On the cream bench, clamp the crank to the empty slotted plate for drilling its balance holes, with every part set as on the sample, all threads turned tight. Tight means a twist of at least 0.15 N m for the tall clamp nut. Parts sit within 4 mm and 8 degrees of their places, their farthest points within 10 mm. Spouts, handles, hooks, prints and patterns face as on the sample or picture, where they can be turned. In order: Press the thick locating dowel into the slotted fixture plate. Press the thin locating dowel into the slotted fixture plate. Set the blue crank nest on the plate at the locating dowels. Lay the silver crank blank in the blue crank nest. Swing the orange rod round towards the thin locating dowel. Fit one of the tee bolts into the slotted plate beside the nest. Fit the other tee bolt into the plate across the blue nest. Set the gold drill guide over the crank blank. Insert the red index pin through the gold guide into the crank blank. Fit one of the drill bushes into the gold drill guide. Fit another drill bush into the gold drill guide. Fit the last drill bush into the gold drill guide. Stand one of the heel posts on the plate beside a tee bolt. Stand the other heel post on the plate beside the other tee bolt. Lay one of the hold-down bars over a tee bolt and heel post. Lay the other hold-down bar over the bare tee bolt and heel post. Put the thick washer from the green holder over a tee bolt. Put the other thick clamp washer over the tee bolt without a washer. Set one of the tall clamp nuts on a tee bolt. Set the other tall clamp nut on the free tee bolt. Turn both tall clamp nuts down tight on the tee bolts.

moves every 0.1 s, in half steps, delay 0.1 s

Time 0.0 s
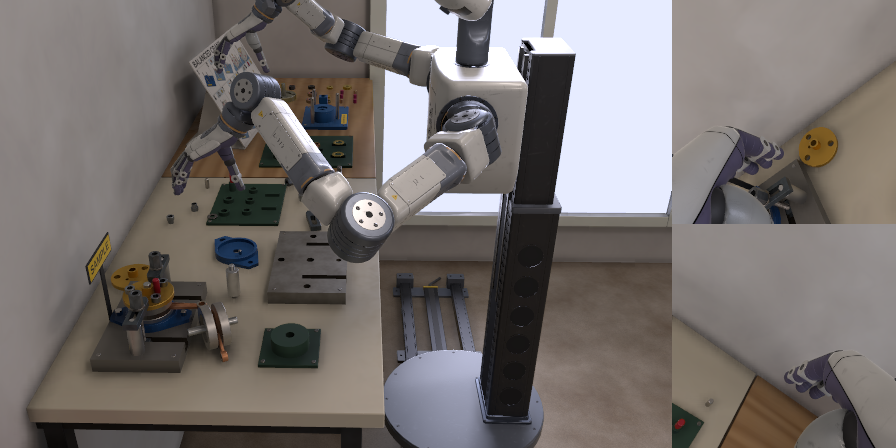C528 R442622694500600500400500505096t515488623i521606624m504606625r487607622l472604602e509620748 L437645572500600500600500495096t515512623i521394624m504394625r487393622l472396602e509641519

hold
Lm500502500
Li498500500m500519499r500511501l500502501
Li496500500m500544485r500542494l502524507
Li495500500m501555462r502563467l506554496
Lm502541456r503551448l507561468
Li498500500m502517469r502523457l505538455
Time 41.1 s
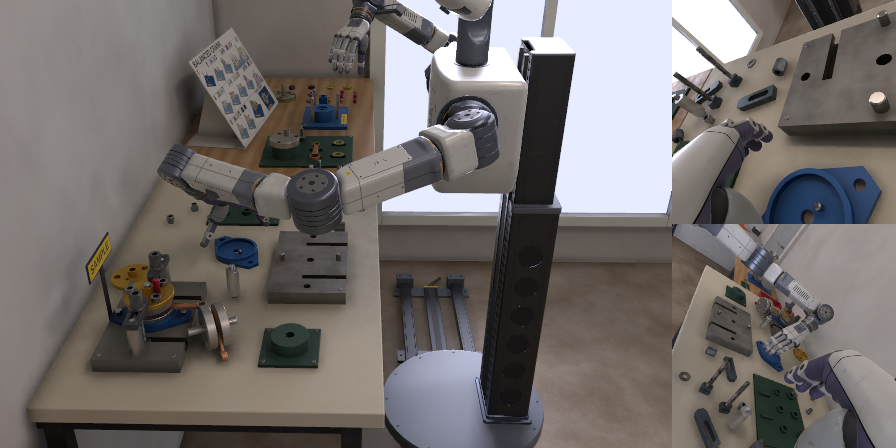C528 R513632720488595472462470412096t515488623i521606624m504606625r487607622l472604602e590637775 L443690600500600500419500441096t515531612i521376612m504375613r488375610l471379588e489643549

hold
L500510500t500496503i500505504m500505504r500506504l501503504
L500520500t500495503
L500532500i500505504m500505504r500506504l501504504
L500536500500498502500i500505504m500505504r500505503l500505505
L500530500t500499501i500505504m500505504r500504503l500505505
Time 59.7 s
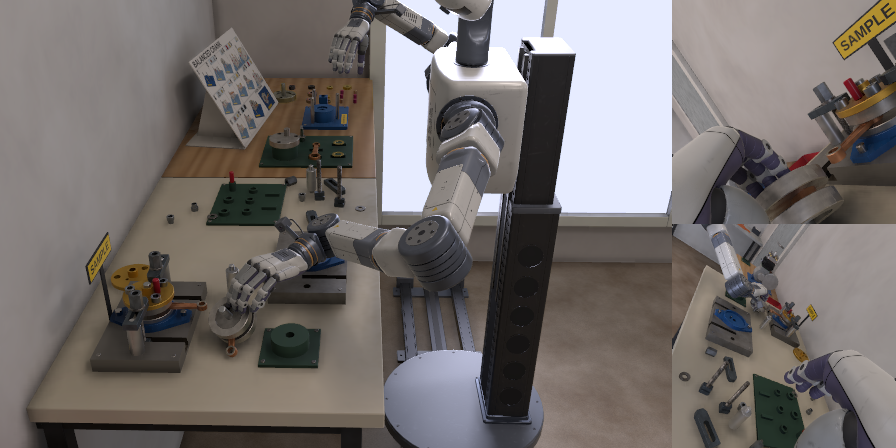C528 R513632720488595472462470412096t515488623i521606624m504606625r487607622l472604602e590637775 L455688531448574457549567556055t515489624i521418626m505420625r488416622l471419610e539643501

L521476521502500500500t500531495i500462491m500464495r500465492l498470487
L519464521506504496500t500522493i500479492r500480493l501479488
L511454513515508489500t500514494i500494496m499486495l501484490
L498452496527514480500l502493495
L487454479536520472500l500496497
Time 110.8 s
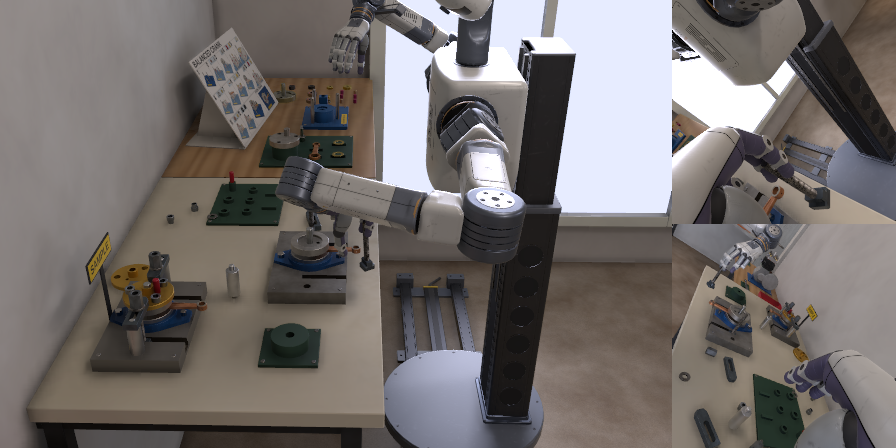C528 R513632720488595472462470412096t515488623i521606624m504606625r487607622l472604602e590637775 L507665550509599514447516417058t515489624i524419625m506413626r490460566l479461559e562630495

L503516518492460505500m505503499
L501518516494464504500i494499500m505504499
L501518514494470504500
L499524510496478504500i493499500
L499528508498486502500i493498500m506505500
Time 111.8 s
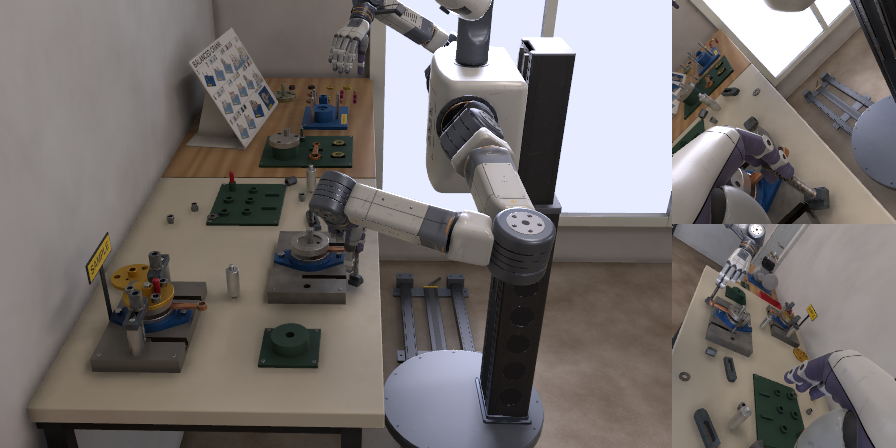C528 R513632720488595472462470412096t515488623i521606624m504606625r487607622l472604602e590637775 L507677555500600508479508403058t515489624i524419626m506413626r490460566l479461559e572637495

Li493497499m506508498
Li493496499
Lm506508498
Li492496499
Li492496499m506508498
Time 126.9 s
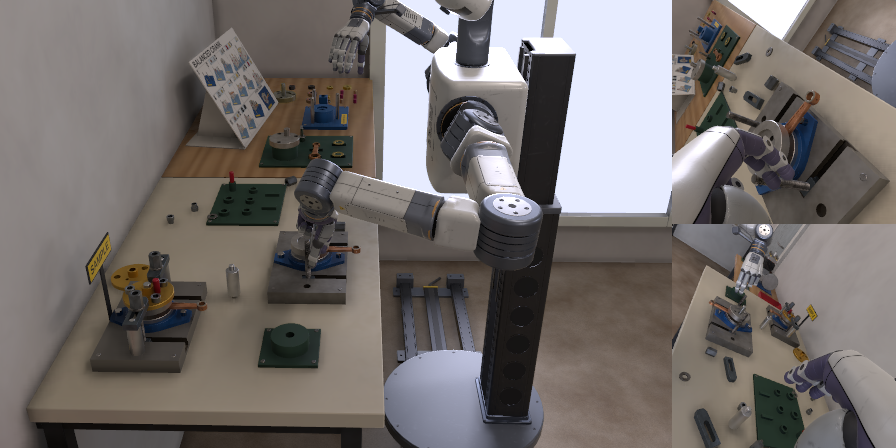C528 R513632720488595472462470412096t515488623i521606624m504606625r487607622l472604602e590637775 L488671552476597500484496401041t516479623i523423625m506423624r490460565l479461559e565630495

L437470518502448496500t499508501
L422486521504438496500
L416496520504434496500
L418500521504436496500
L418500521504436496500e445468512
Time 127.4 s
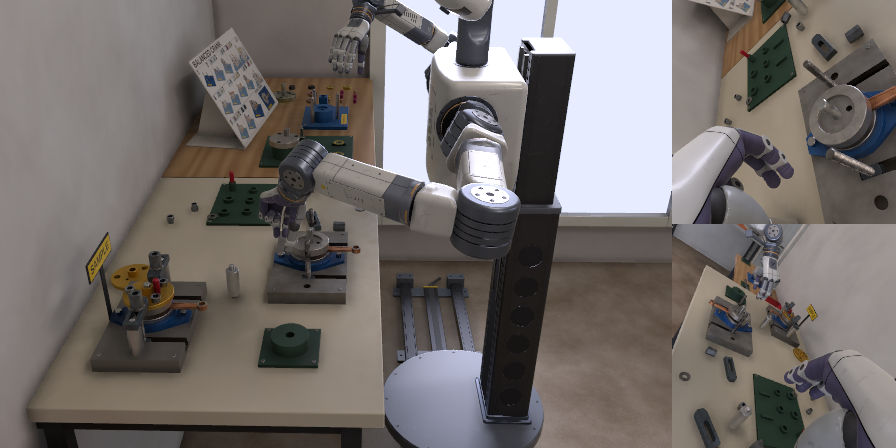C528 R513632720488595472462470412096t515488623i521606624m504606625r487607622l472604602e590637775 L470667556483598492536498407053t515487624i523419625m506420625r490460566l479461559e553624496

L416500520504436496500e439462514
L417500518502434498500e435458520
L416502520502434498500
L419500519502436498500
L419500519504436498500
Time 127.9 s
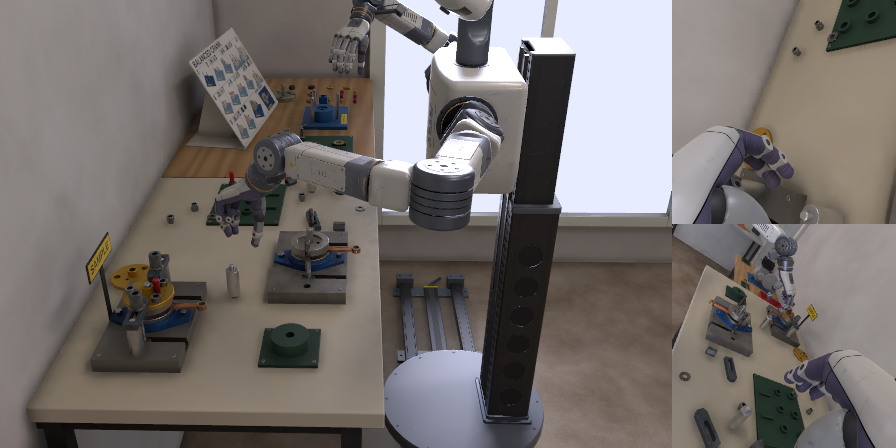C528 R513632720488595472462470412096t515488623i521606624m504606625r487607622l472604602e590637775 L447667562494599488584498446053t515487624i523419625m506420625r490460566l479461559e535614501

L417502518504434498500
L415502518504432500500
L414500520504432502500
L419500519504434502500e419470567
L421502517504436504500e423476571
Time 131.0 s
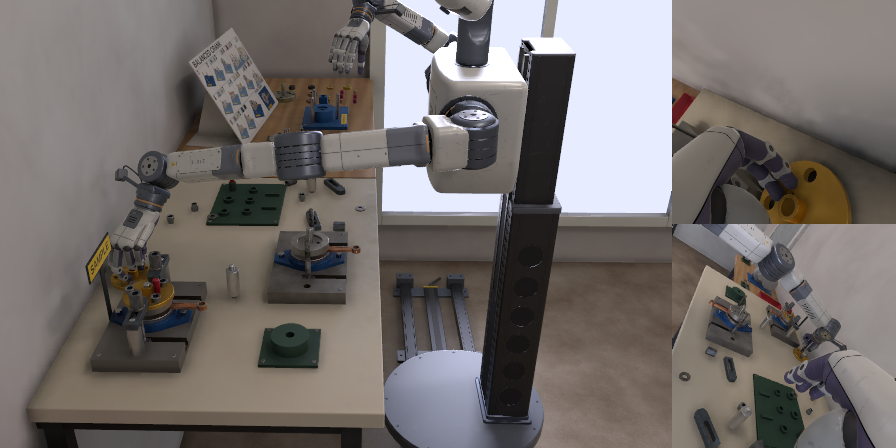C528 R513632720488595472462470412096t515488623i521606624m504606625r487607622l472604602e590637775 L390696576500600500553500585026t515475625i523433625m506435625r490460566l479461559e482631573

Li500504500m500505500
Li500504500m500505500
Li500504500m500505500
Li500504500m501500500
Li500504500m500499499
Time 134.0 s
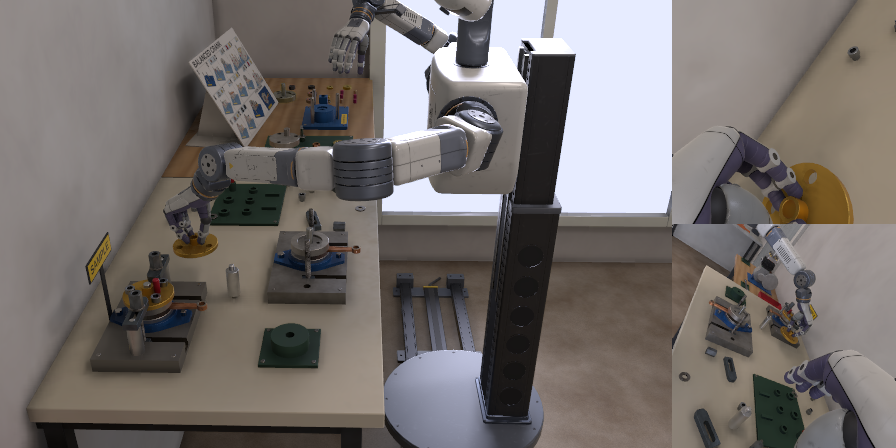C528 R513632720488595472462470412096t515488623i521606624m504606625r487607622l472604602e590637775 L427677578500600499583500444014t516471624i524442625m506443625r490457556l478458551e512615516

L552490503500568498500
L554490504500568498500
L554488504500568498500e504514494
L554488504500568498500e504508496
L552490503500566498500e500506500
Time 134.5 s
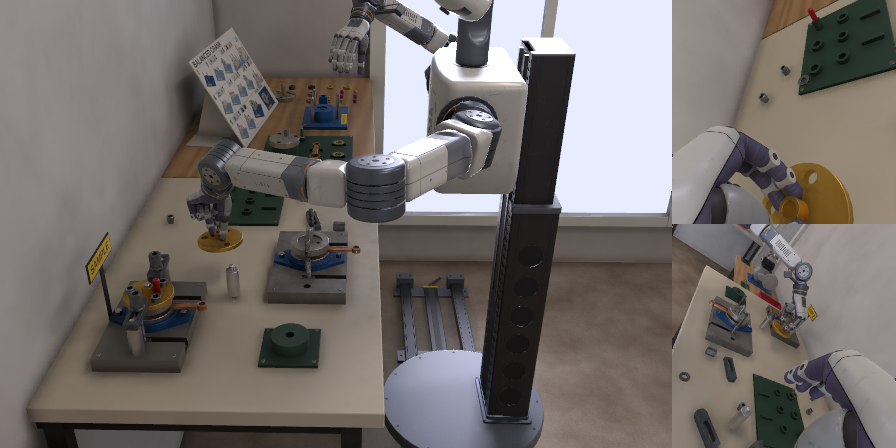C528 R513632720488595472462470412096t515488623i521606624m504606625r487607622l472604602e590637775 L440674579500600499537499407014t516471624i524442625m506443625r490457556l478458551e515619512

L550492503500564498500e492508505
L550490503500566498500e487504509
L552490503500566498500e485502511
L552490503500566498500e489500509
L554488504498566498500e485496513
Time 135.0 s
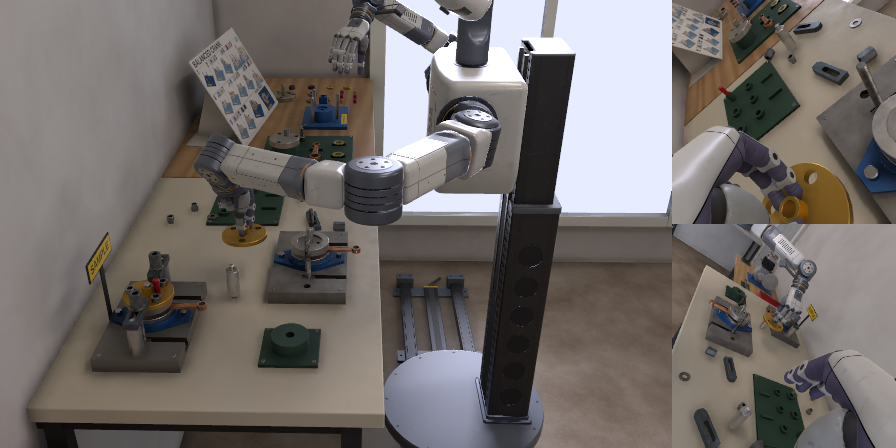C528 R513632720488595472462470412096t515488623i521606624m504606625r487607622l472604602e590637775 L454672580499600500480500402014t516471624i524442625m506443625r490457556l478458551e513620514

L552488503498566500500
L552488503498566500500
L552490503498566498500
L552490503498566498500
L552490503500566498500e487488513
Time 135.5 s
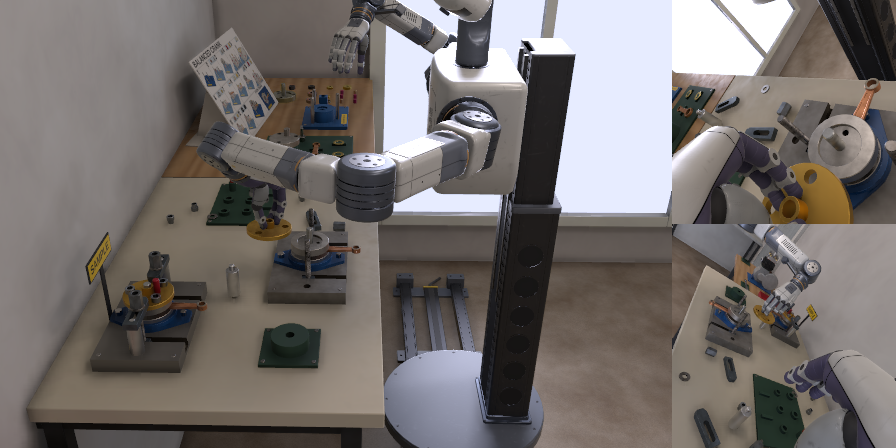C528 R513632720488595472462470412096t515488623i521606624m504606625r487607622l472604602e590637775 L467669580499600499429499430014t516471624i524442625m506443625r490457556l478458551e510620517

L552490503500566500500
L552488503498566500500
L552488503498566498500
L548492503498560498500t499487497i498507498m500509496
L542496503500552498500
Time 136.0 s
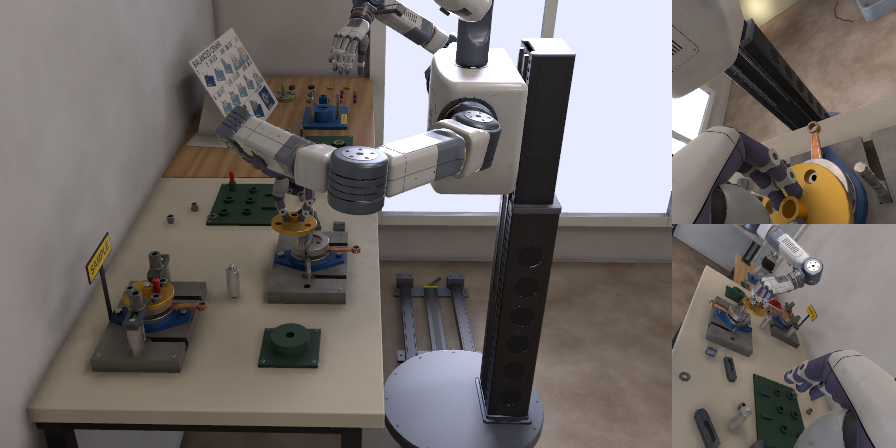C528 R513632720488595472462470412096t515488623i521606624m504606625r487607622l472604602e590637775 L482666581499600499401499486014t515471624i524442625m506443625r490457556l478458551e507618520

L530502502500536500500e493492508
L516508501500520500500
L506508500500508500500
hold
hold
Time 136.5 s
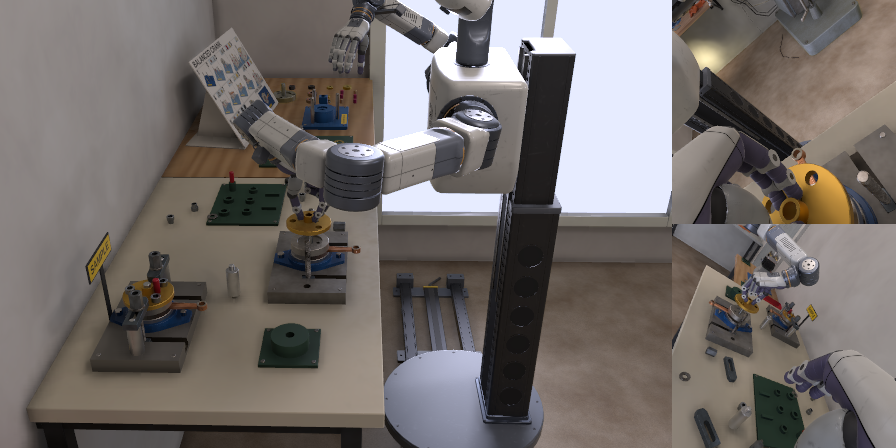C528 R513632720488595472462470412096t515488623i521606624m504606625r487607622l472604602e590637775 L486668581499600500400499505014t515472625i524443625m507444625r490457556l478458551e506618521

hold
Lt501485496i499505498
hold
L500502500500502498500
L500506500502502496500
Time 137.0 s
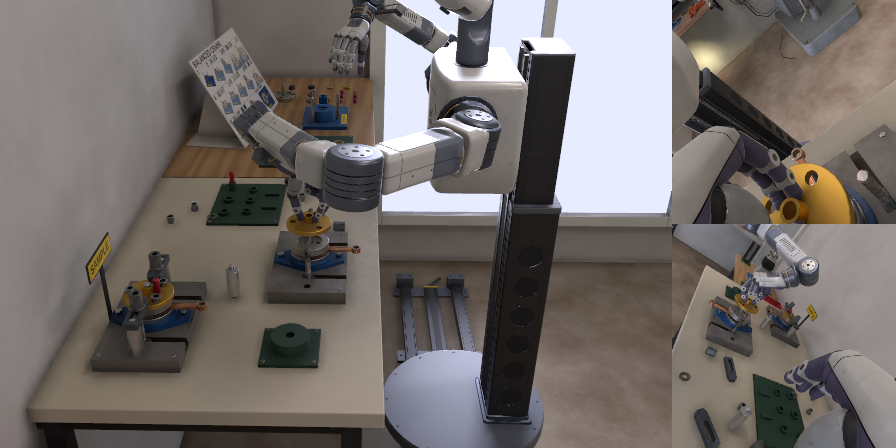C528 R513632720488595472462470412096t515488623i521606624m504606625r487607622l472604602e590637775 L486668581500600500400500505014t515472625i524443625m507444625r490457556l478458551e506618521

L502508500502502496500
L500508500
L500510500
L500510500
L500510500
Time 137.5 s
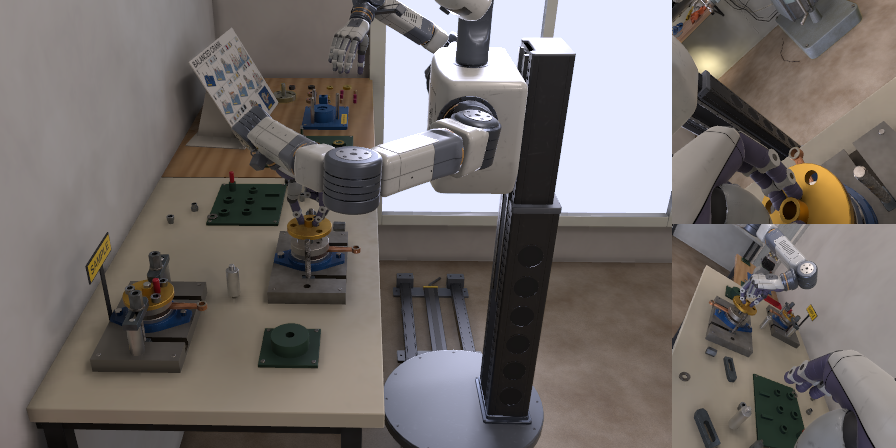C528 R513632720488595472462470412096t515488623i521606624m504606625r487607622l472604602e590637775 L486670581501600501400501506014t515472625i524443625m507444625r490457556l478458551e506619521

L500510500
L500510500
L500510500
L500510500
L500510500
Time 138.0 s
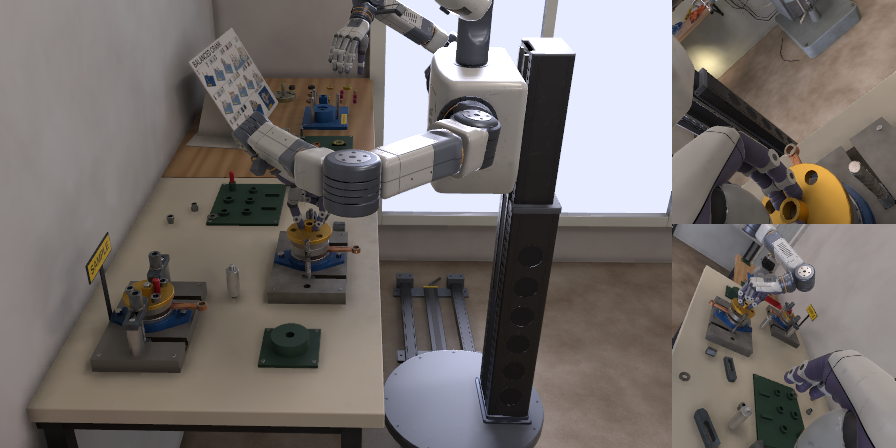C528 R513632720488595472462470412096t515488623i521606624m504606625r487607622l472604602e590637775 L486673582501600501400501506014t515472625i524443625m507444625r490457556l478458551e505621521

L502510500
L502510500
L500510500
L500510500
L500510500
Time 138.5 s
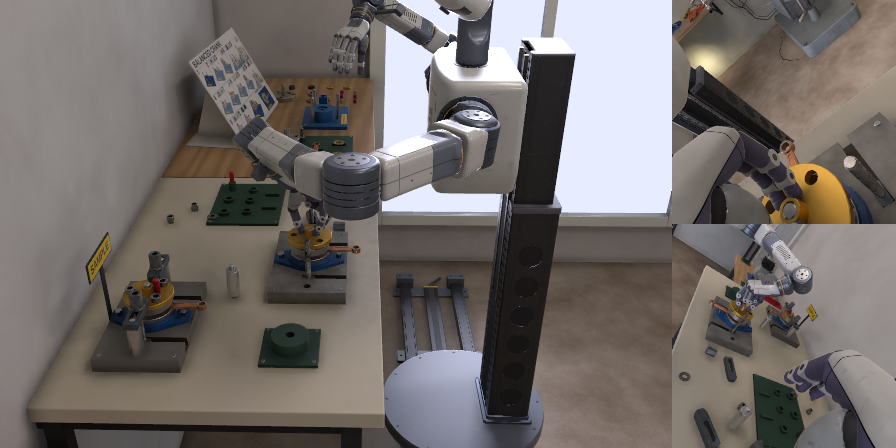C528 R513632720488595472462470412096t515488623i521606624m504606625r487607622l472604602e590637775 L486676582501600501400501506014t515472625i524443625m507444625r490457556l478458551e505622521

L500508500
L500506500
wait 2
Lt501489497i499504498m499506496
L500502500t500496499i500501500m500502499
Lt500501500i500499500m500499500
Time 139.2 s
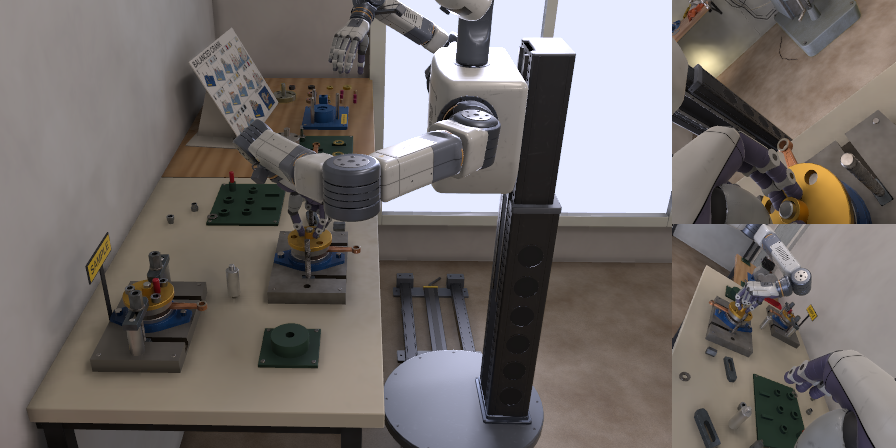C528 R513632720488595472462470412096t515488623i521606624m504606625r487607622l472604602e590637775 L486677582501600501400501506014t515472624i524442625m506443625r490457556l478458551e505623521

Lt500503500i500497500m500497500
L500500500t500505500i500495500m500495500
L498494502t500515500i501481500m500479500r500502504l500502504
L495478510500496500500t500516499i500484500m500482500r500501503l500501503
L486464523500490500500t500507500m500488500r500502507l501502506
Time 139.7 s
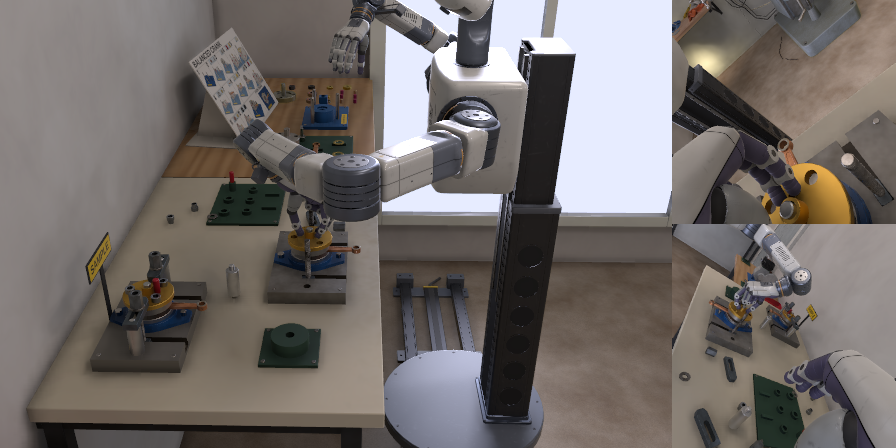C528 R513632720488595472462470412096t515488623i521606624m504606625r487607622l472604602e590637775 L486676582501600501400501506038t515482625i524430625m507430625r490458558l478459553e505622521

L473456550500476500500t500498500r500501504l501500503e474474532
L457456575498464500500r500500504l500500503
L448468593498456500500r500500502l500500502
L443480602500452500500r500500502
L441492606500450500500t500499500e457494567
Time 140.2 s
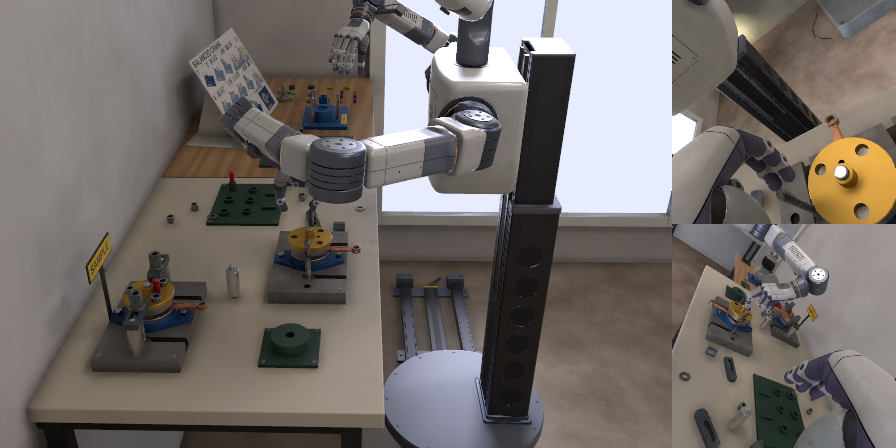C528 R513632720488595472462470412096t515488623i521606624m504606625r487607622l472604602e590637775 L475666601501600500403501474045t515484624i524424625m507423625r490459564l478460558e496618534

L441498608502450502500r500500502l501500501e461492568
L439500610500450502500r500501501e465496570
L436502612500448502500r500501501e467500574
L436502612500446502500e471500574
L436502614502446502500e475498576
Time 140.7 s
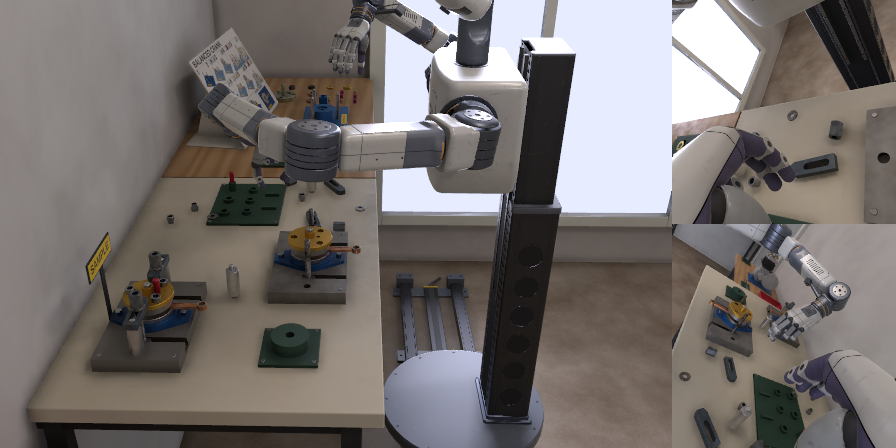C528 R513632720488595472462470412096t515488623i521606624m504606625r487607622l472604602e590637775 L461666627501600500422501437045t515483625i524424625m507423625r490460566l479460559e486616553

L438502612502448502500e479496579
L439504610500448502500e482496583
L439504608500448502500e486500583
L439510606500450502500e490502590
L441524604500452502500e496508592
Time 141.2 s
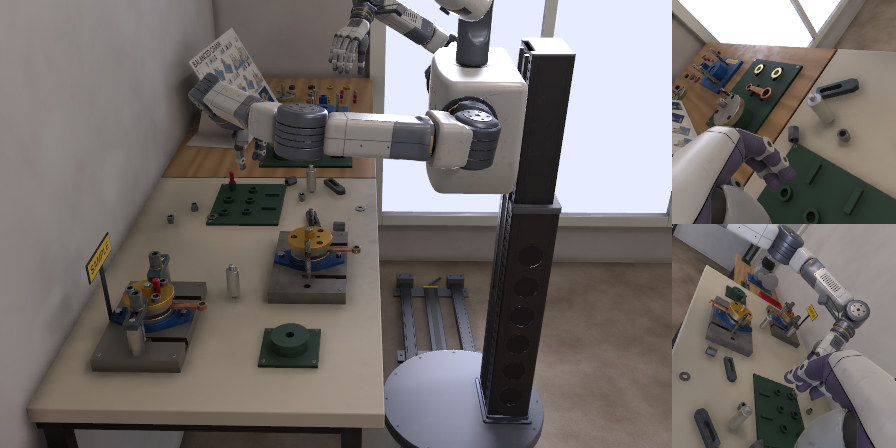C528 R513632720488595472462470412096t515488623i521606624m504606625r487607622l472604602e590637775 L444666658501600500462500407045t515483625i524424625m507423625r490460566l479460559e482616575

L443542600500452502500e500518594
L450554587500458502500e504534584
L459558567500466504500e503546570
L475546542500480502500e507542545
L487532519500490502500
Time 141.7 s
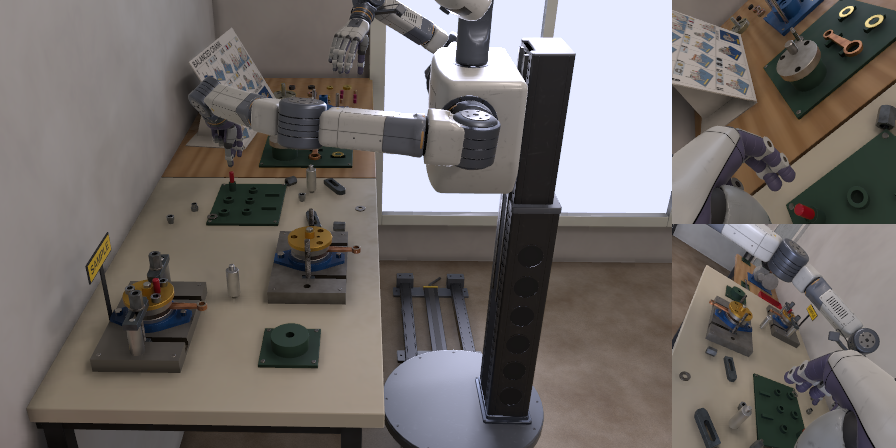C528 R513632720488595472462470412096t515488623i521606624m504606625r487607622l472604602e590637775 L433677678501600499493499400045t515483625i524424625m507423625r490460566l479460559e483624596

L496516504
hold
hold
hold
hold
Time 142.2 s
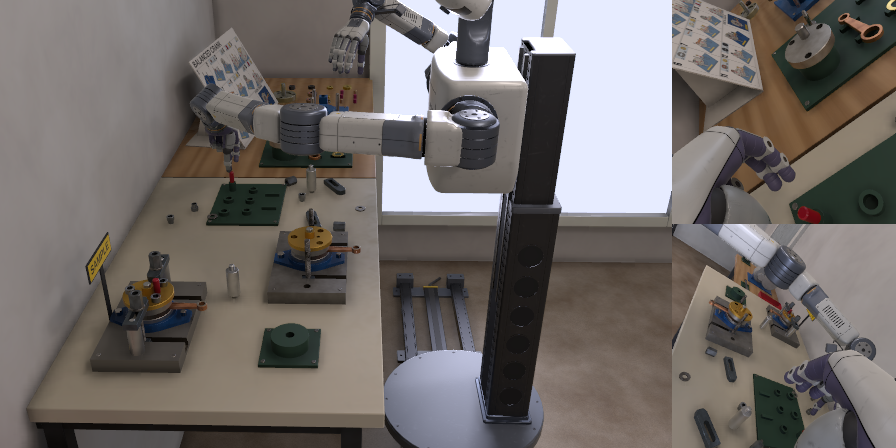C528 R513632720488595472462470412096t515488623i521606624m504606625r487607622l472604602e590637775 L432680679500600499495499400045t515483625i524424625m507423625r490460566l479460559e483626596

hold
L498502500
hold
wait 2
L502508500t500495500i500504500m500505500
L502518500502500500500
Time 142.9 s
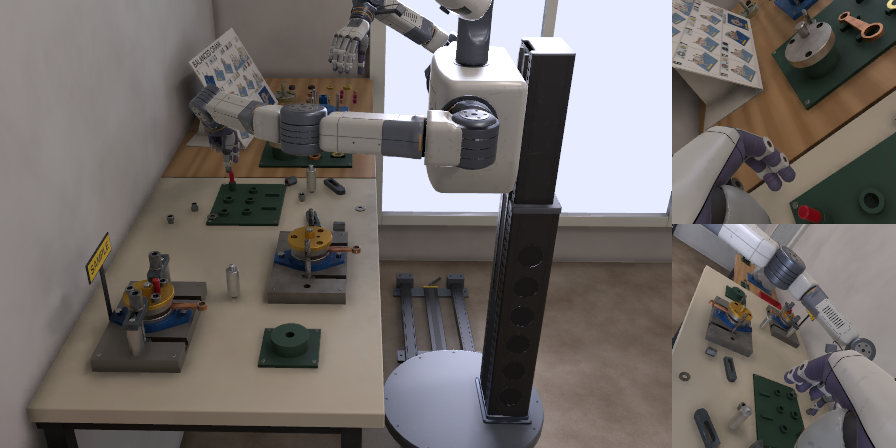C528 R513632720488595472462470412096t515488623i521606624m504606625r487607622l472604602e590637775 L432680679500600499495499400043t515482625i524424625m507424625r490460566l479460559e483626597

L500528500t500495500i500504500m500505500e503530492
L500532500t500496500i500504500m500505500
L500526500t500496500i500504500m500505500
L500514500t500496500i500504500m500505500
L500506500t500495500i500504500m500505500
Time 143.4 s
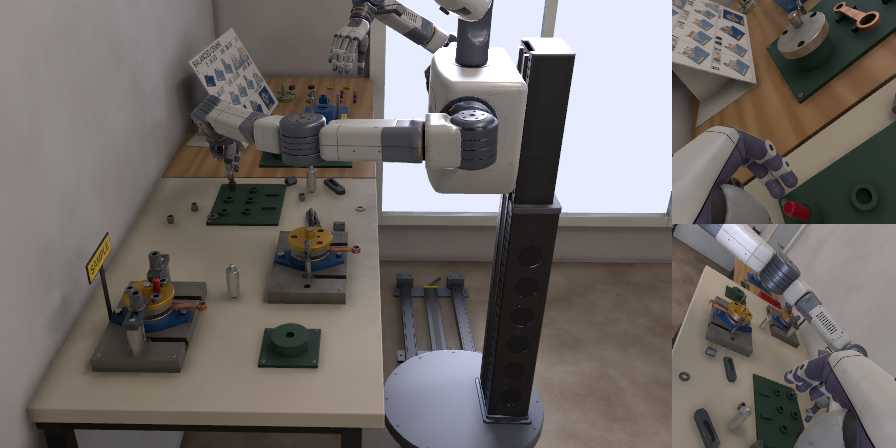C528 R513632720488595472462470412096t515488623i521606624m504606625r487607622l472604602e590637775 L432687679500600500495500400028t516475625i524431625m507433625r490460566l479460559e483631596

Lt499495500i500504500m500505500
Lt499495500i500504500m500505500
Lt500495500i500504500m500505500
Lt500495500i500504500m500505500
Lt500495500i500504500m500505500
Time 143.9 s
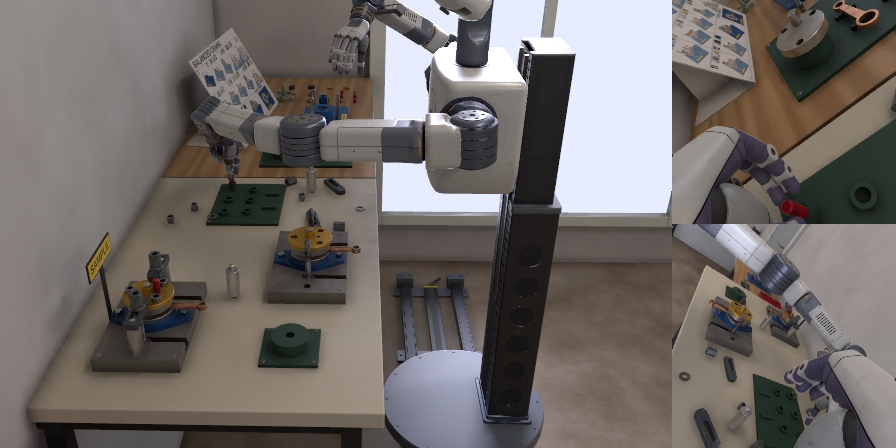C528 R513632720488595472462470412096t515488623i521606624m504606625r487607622l472604602e590637775 L432687679500600500495500400014t515468625i524437625m507441625r490460566l479460559e483632596

Lt500495500i500504500m500505500
Lt500495500i500504500m500505500
Lt500500499i500505500m500500499
Lt500500499i500505500
Li500505500
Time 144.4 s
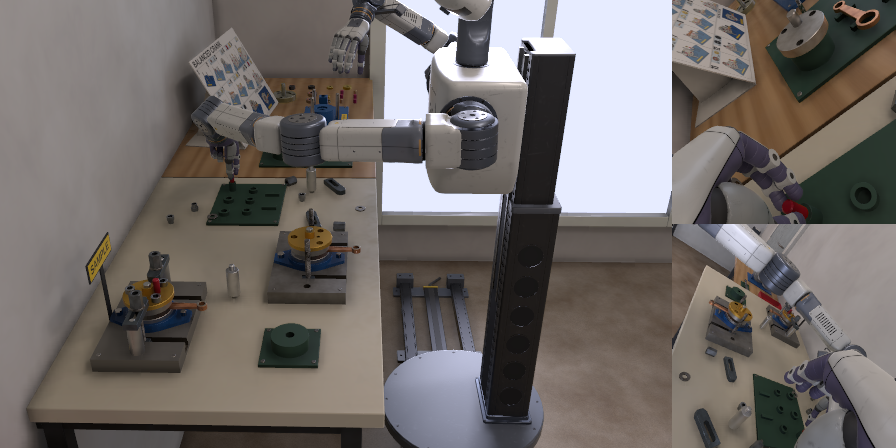C528 R513632720488595472462470412096t515488623i521606624m504606625r487607622l472604602e590637775 L432687679500600500495500400007t515466625i524444625m507443625r490460566l479460559e483632596

Li500505500
Lt500496499i499501499m499502499
Lt501494498m499503499r500500498l500500498
Lr500500497
L500496500i500501500r500500497l500500497
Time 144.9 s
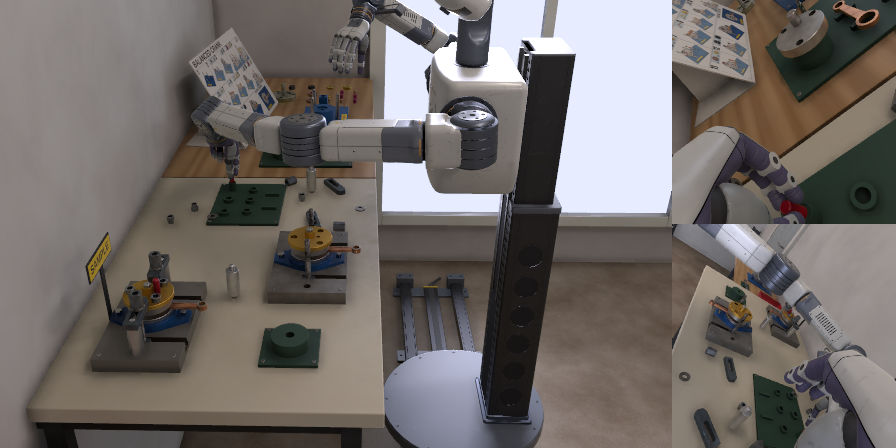C528 R513632720488595472462470412096t515488623i521606624m504606625r487607622l472604602e590637775 L432687679500600500495500400005t516464624i523445625m506443625r490460564l479460558e483632596

L500492500t500496499i500503499r500500497
L500480500l500499498
L500466500r500499498
L500450498
L502436498
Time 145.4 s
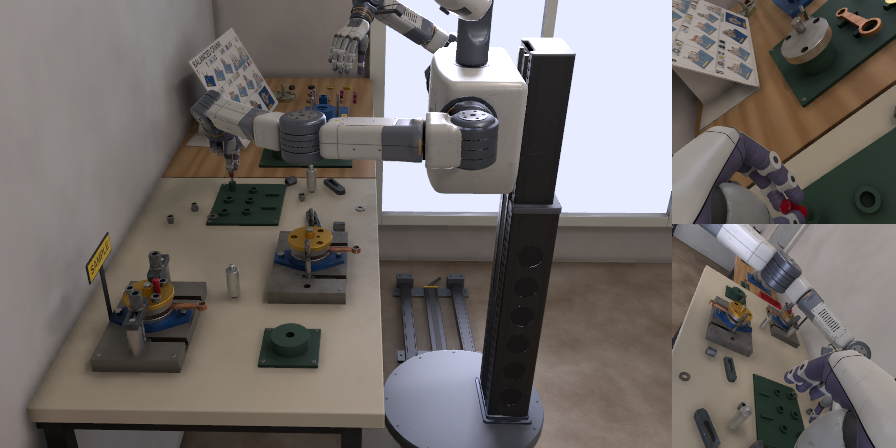C528 R513632720488595472462470412096t515488623i521606624m504606625r487607622l472604602e590637775 L432680679500600500495500400004t516464624i524446625m506443625r490459561l478459555e483628596

L505420492
L509406485e498444476
L518408471500502500500e497444458
L529422454500506500500e498450434
L540446435500508500500
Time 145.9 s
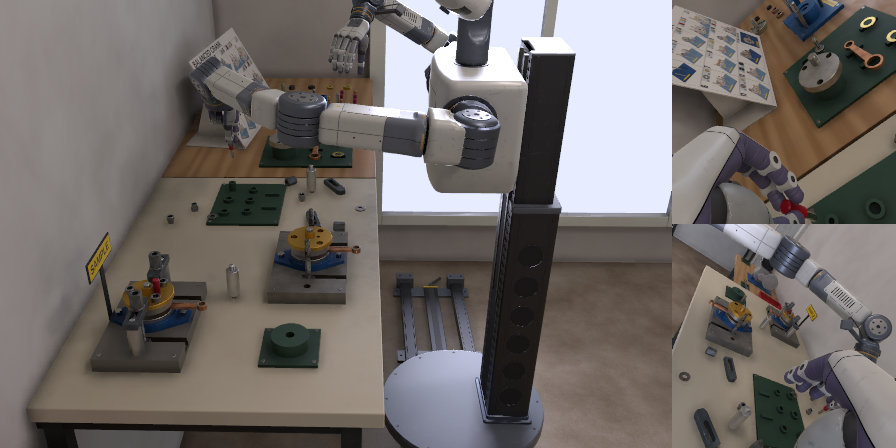C528 R513632720488595472462470412096t515488623i521606624m504606625r487607622l472604602e590637775 L436659673500600500493500400004t515464624i524446625m506443625r490459561l478459555e482616586

L548474417500508500500t499496499i499501500r500499499l501500499
L557494404498508498500t499495499m500503499r500499498
L561500398498510498500t499494499l500500499e518494383
L563500396500510498500i499503499m500504499r500499498l500500499e526496385
L563500396500510498500l500500499e534502388
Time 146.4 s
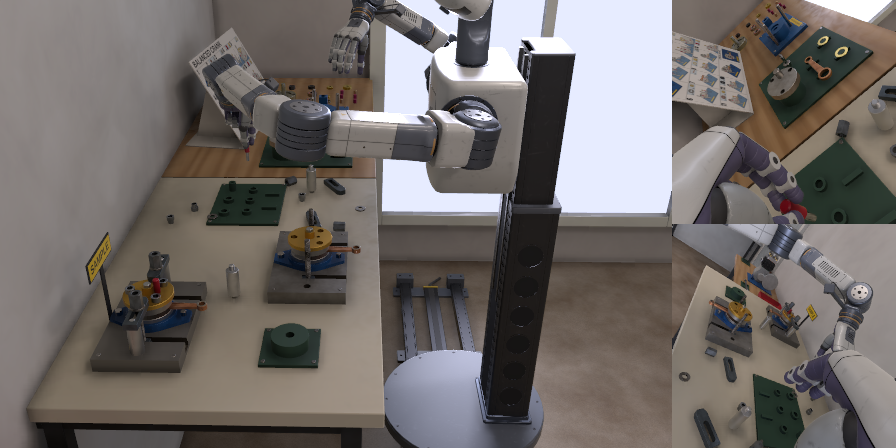C528 R513632720488595472462470413096t515488623i521606624m504606625r487607622l472604602e590637775 L450655649499600500486500401004t515464624i523446625m506443625r490458559l478459554e486613557

L561502398498510498500m500504498e539506396
L561502398498512498500i500502499e545510401
L561502398498512498500e550510405
L561502398498510498500e556508410
L559502400498510500500e562510414
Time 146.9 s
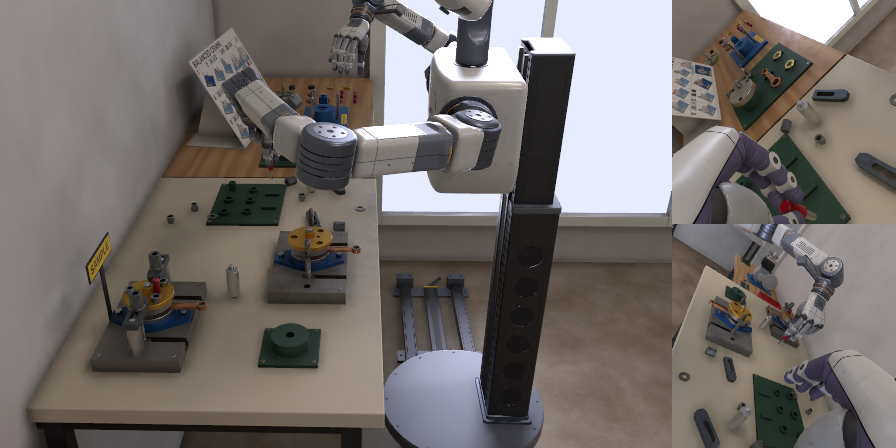C528 R513632720488595472462470412096t515488623i521606624m504606625r487607622l472604602e590637775 L466656623500600499477499403004t515464624i524446625m506443625r490458558l478459553e498615531

L561500398500510500500e568512418
L561500398500512498500e576516419
L561500396498512498500e579512427
L559506398498510498500
L559512404498510498500
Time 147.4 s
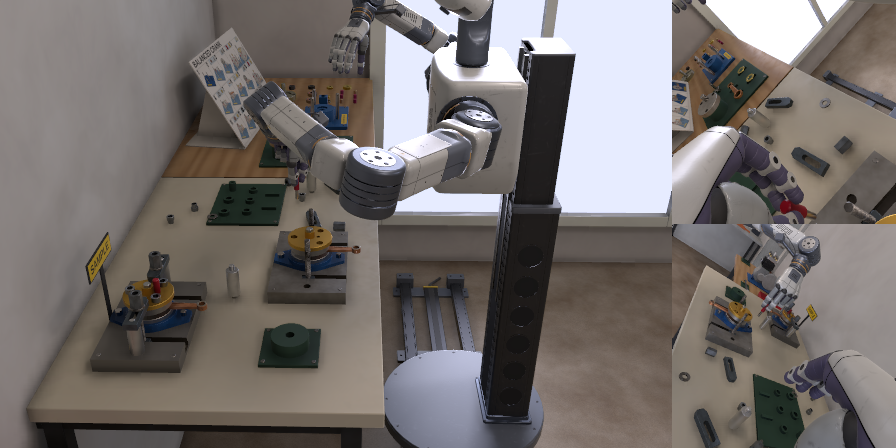C528 R513632720488595472462470412096t515488623i521606624m504606625r487607622l472604602e590637775 L481656596499600499468498405004t515464624i524446625m506443625r490458558l478459553e518618510

L550526417498508498500
L536544434498506498500
L523548457500504500500t499495498i500501500
L511540479500504500500t499496499m500503499
L503524492r499500501
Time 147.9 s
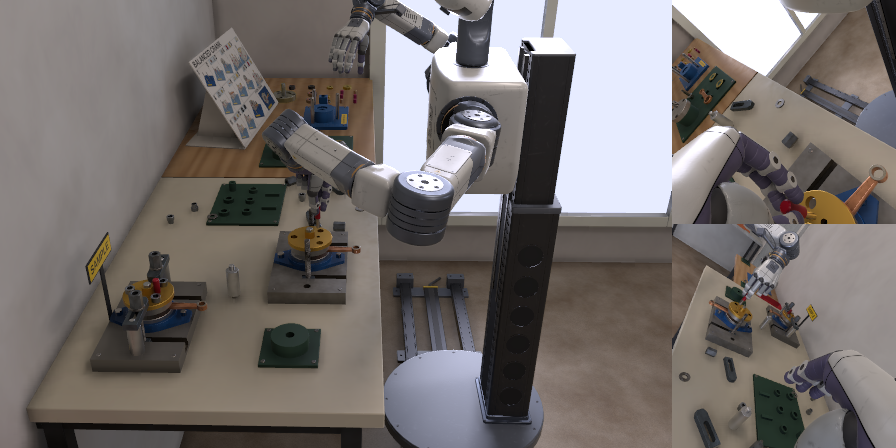C528 R513632720488595472462470412096t515488623i521606624m504606625r487607622l472604602e590637775 L490665582499600498463498407004t515464624i524446625m506443625r490458558l478459553e532623502

L500510500l500500501
hold
hold
hold
L500502498502500500500
L498506496506500502500
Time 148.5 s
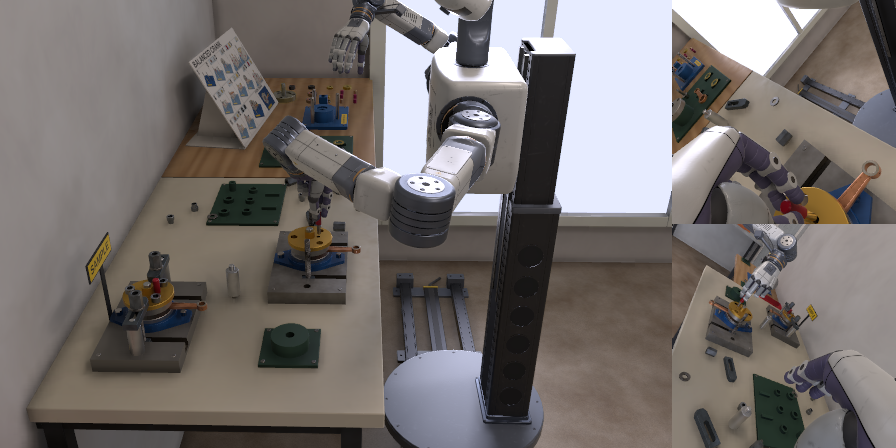C528 R513632720488595472462470412096t515488623i521606624m504606625r487607622l472604602e590637775 L490666581499600499462499407005t514464624i524446625m506443625r490458559l478459554e533624502

L498508496506500502500
L500510498
L500510500502500500500
L500512502
L500510500
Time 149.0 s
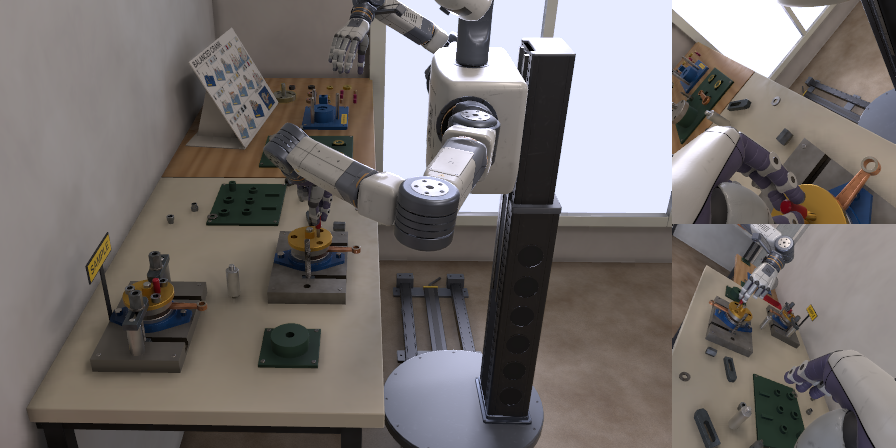C528 R513632720488595472462470412096t515488623i521606624m504606625r487607622l472604602e590637775 L490669581499600502463501407005t514464624i524446625m506443625r490458559l478459554e534625501

L500510500
L500510500
L500512500
L500512500
L500510500
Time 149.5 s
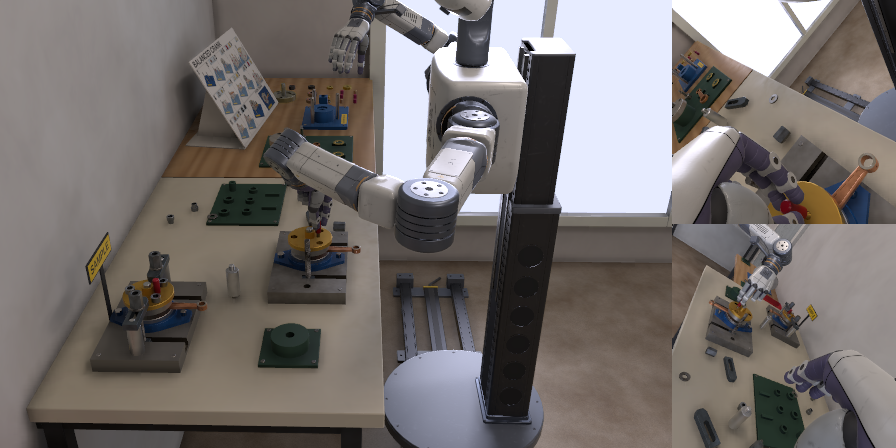C528 R513632720488595472462470412096t515488623i521606624m504606625r487607622l472604602e590637775 L490672581499600502463501407005t514464624i524446625m506443625r490458559l478459554e534626501

L500510500t501496498r500501500
L500510500
L500508500
hold
L500502500
